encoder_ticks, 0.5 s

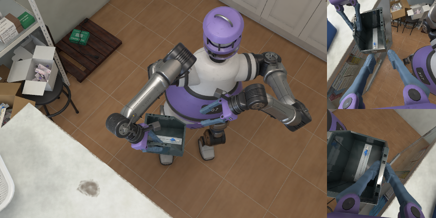R joints 158 -11 132 91 57 106 -122, 431 -311 146, 14 63 -77, 97 -23 -1, 4. L joints 105 1 -47 84 -76 88 -3, 357 -129 202, -5 -71 -70, -99 11 -3, 32. Torso joints 314. Camera 838 -392 1295, -43 9 -90, 13 99 4
3850,1919,3545,3089,2691,3250,655,4,3239,2058,1508,2999,1187,3046,2014,32,314

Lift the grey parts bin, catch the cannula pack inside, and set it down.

3788,2040,3443,2984,2723,3189,761,0,3239,2079,1519,3014,1209,3057,2016,32,314
